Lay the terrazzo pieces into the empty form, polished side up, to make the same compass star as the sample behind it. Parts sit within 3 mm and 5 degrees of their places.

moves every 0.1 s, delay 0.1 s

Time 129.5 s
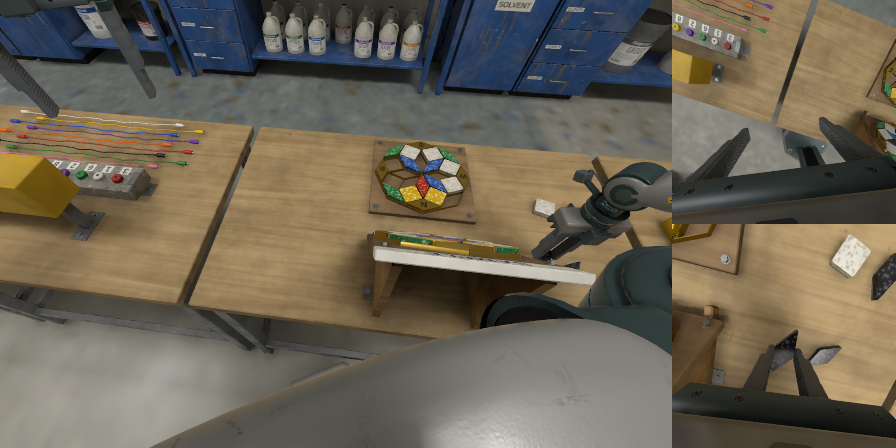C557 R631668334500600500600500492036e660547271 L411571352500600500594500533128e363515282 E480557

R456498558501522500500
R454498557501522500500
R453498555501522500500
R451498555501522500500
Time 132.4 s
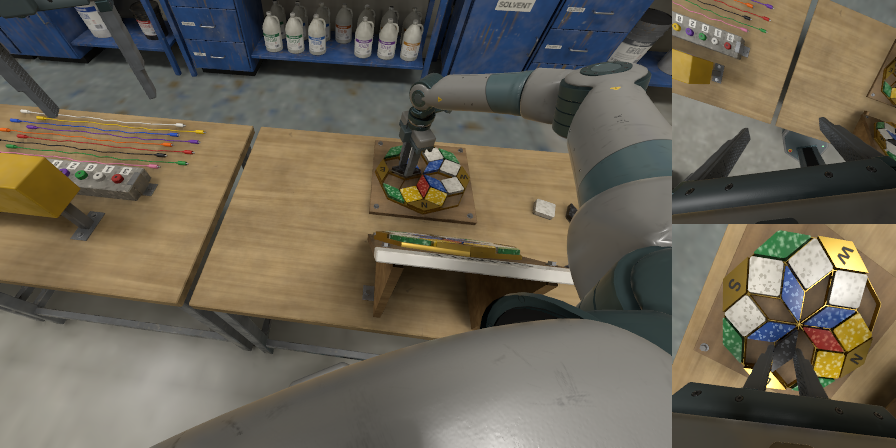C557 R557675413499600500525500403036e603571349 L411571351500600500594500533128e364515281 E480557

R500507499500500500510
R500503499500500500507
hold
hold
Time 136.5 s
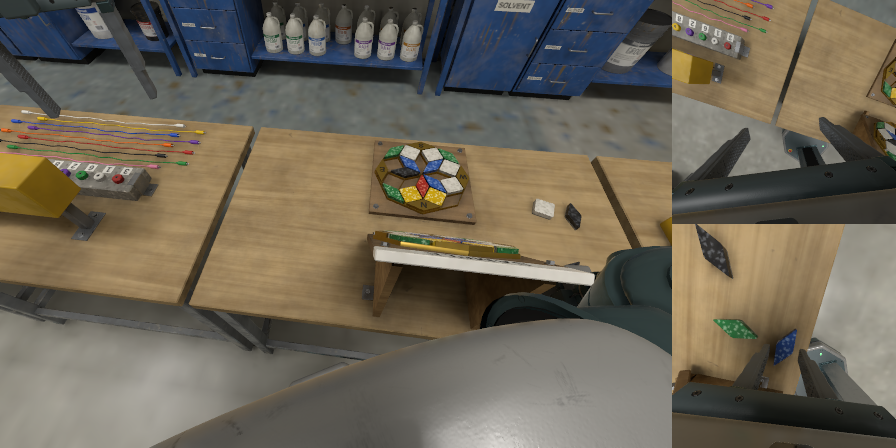C557 R616675293500600501494501400053e661544257 L411571352500600500594500533128e363516282 E480557

hold
hold
R499507500
R499514500
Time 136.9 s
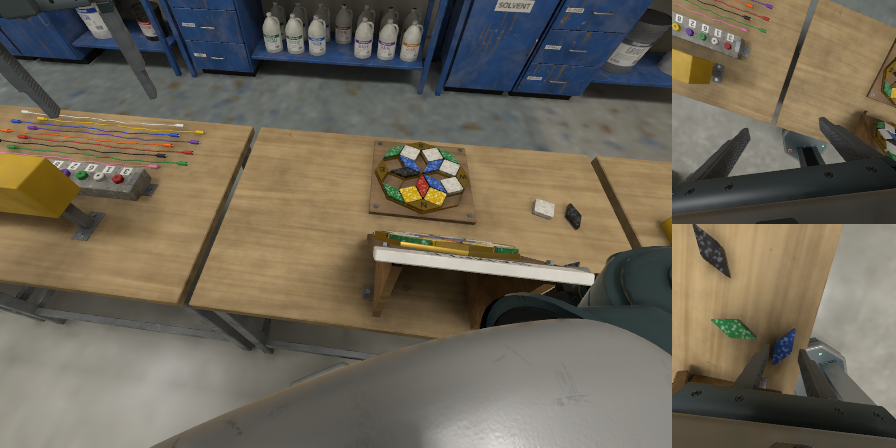C557 R616675292500600500494500400053e661545257 L411571352500600500594500533128e363516282 E480557

R499518500
R499516500
R499512499
R499508499500500500500
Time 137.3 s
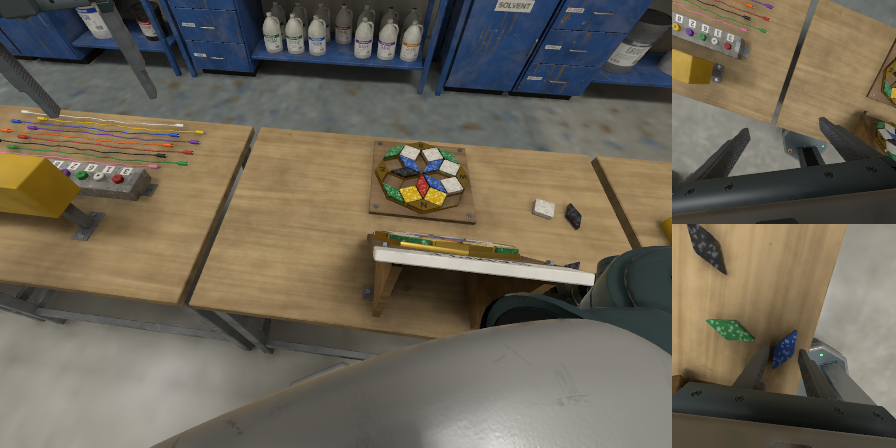C557 R616680292500600500494500400053e661547261 L411571352500600500594500533128e363515282 E480557

hold
hold
hold
R500500499500500500460
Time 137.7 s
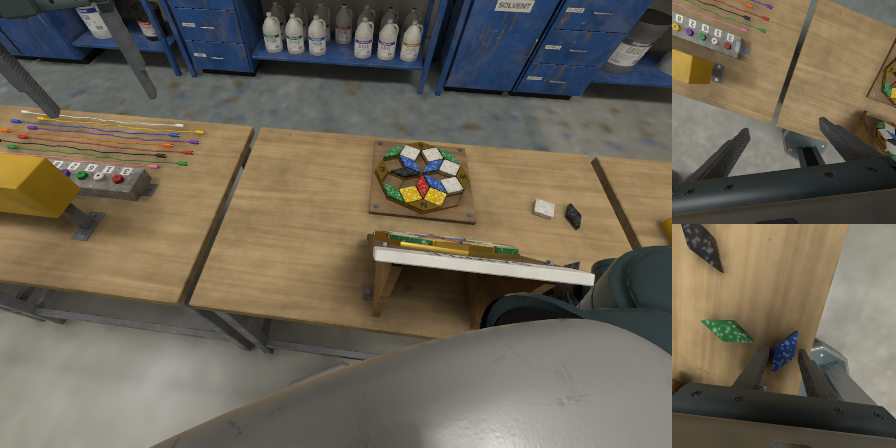C557 R616682292500600500494500400053e661549263 L411571352500600500594500533128e363515282 E480557

R500500499500500500460
R500499499500500500464
hold
R500498499
R499491499
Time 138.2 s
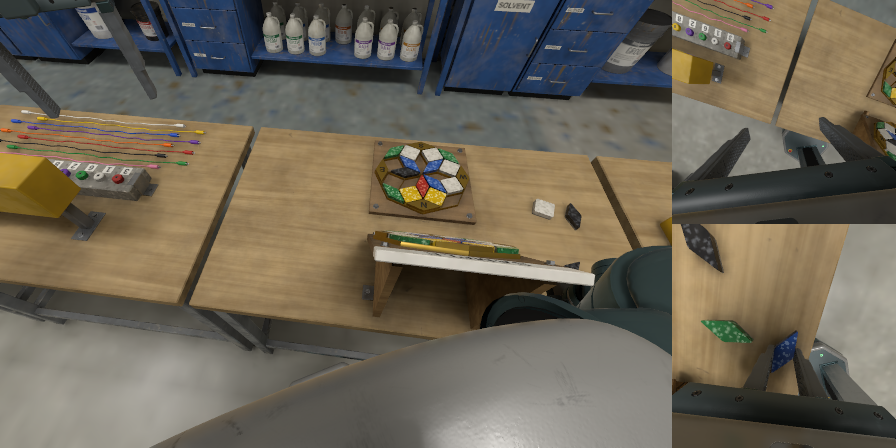C557 R616682292499600500494500400036e661549263 L411571352500600500594500533128e363515282 E480557

R500483500
R501473505500497500500
R503468513500494500500
R506469526500490500500
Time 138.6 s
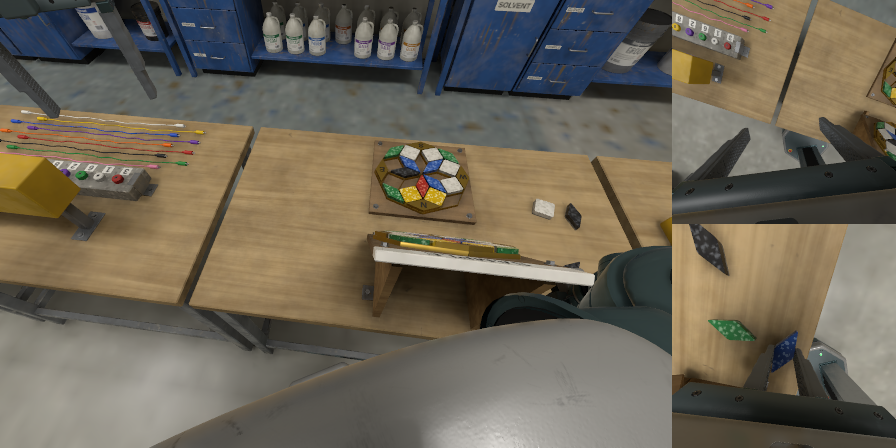C557 R616677293499600500495500400036e661547260 L411571352500600500594500533128e363515282 E480557

R509474539500487500500
R511482553501486500500
R512488563501485500500
R510493570501485500500
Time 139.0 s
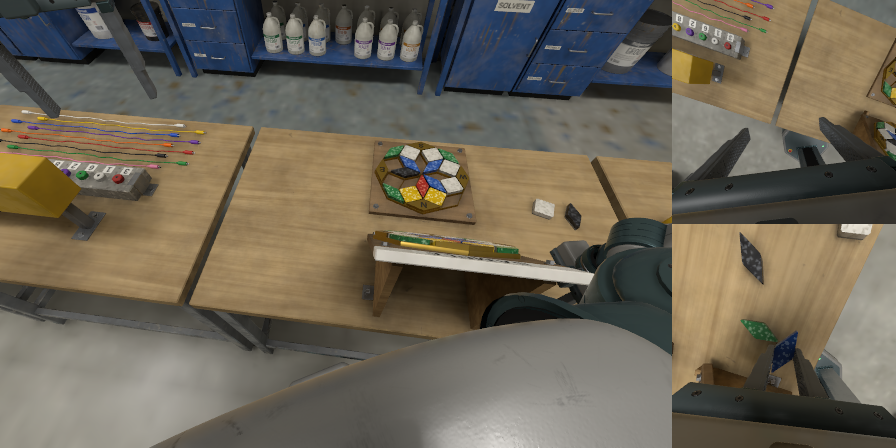C557 R619670306499600500509500400036e661542261 L411571352500600500594500533128e363515282 E480557

R507495573501485500500
R502497573501485499500
R498498573501485499500
R493498572501485499500
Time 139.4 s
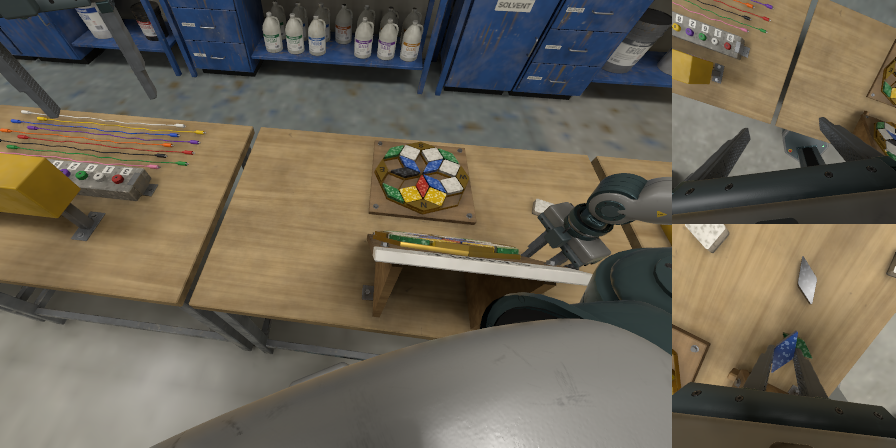C557 R622669326499600500523500403036e659545273 L411571352500600500594500533128e363515282 E480557

R488498572501485500500
R481498571501486500500
R476498570501486500500
R469498567501485500500
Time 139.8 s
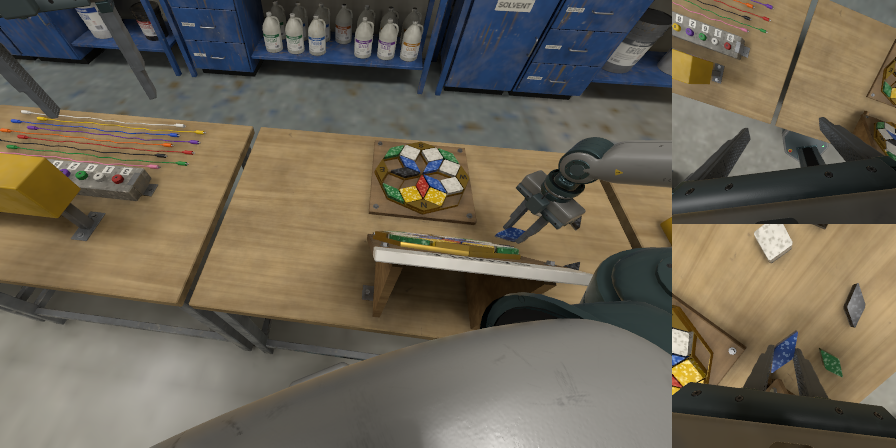C557 R618669351499600500540500408036e656552289 L411571352500600500594500533128e363515282 E480557

R464498564501485500500
R458498560501485499500
R453498556501485499500e465517557
R448497552501485499500
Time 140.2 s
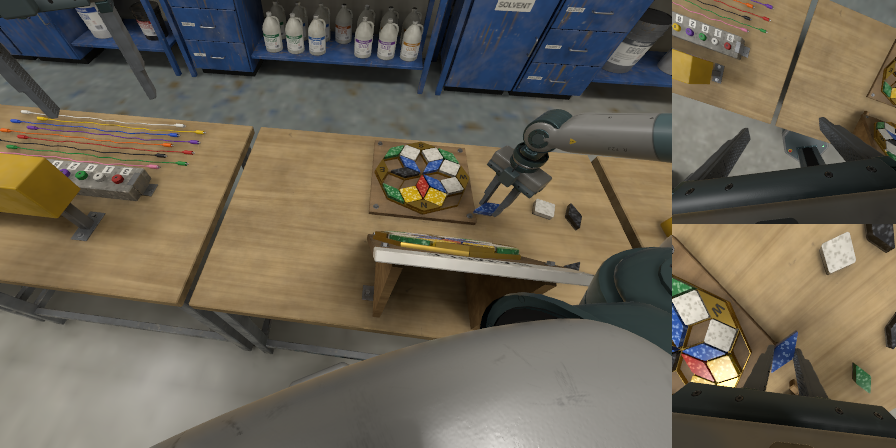C557 R608669372499600500554500416036e648559306 L411571351500600500594500533128e363515281 E480557

R445497549501485500500
R442497545500485500500
R439498541500485500500
R435497537501485500500
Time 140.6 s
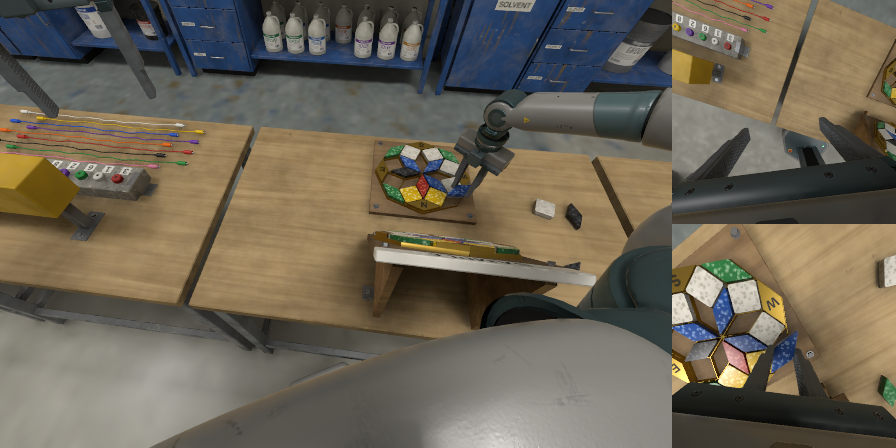C557 R591668388500600500568500426036e637563323 L411571351500600500594500533128e363515281 E480557

R434498533501485500500
R438500528501486500500
R444503523501486500500e455510534
R455506517501486500500e462507527
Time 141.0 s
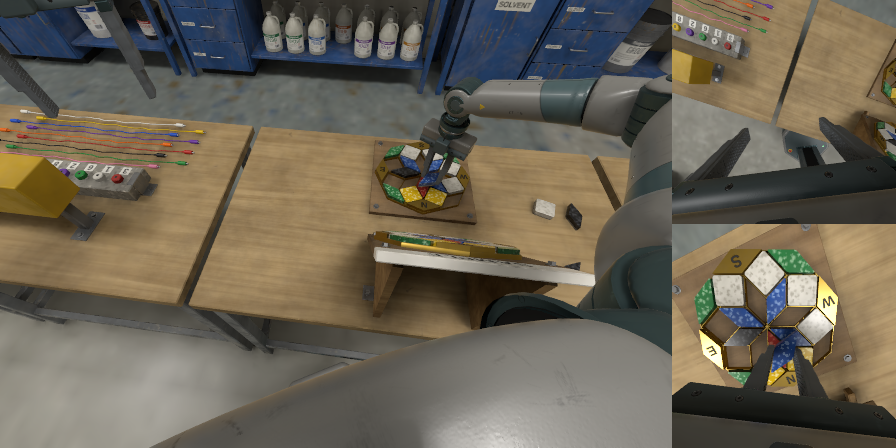C557 R571668398500600500579500438036e623567336 L411571351500600500594500533128e363515281 E480557

R467508511501487500500
R480506506
R490504502
hold
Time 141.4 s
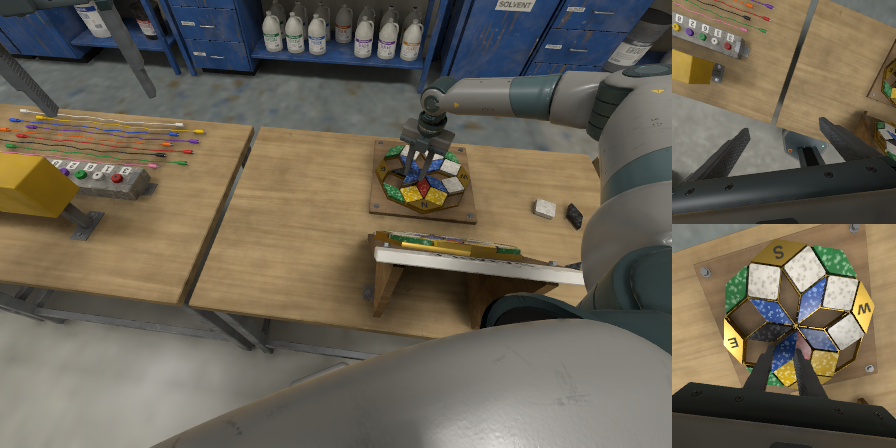C557 R561671403500600500586500449036e613568343 L411571351500600500594500533128e364515281 E480557

hold
hold
hold
R499503498500499500500
R499507498
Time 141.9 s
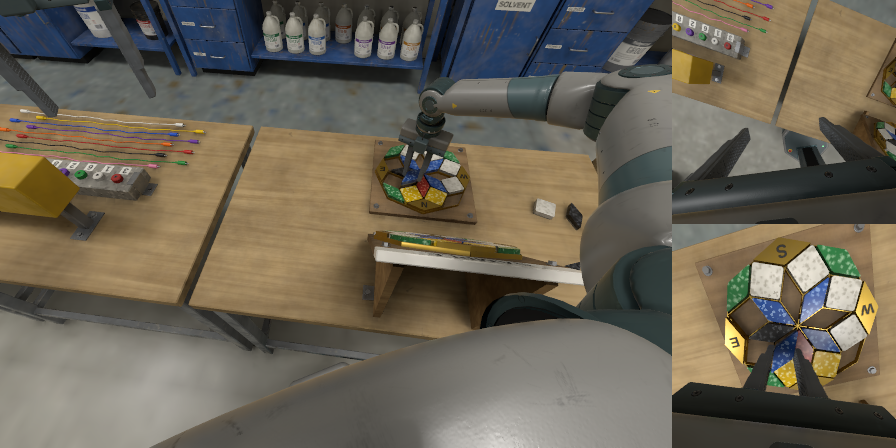C557 R561671403500600500586500449036e613569344 L411571351500600500594500533128e364515281 E480557

R499510498
R500509499
R500507499
R500505499500500500510
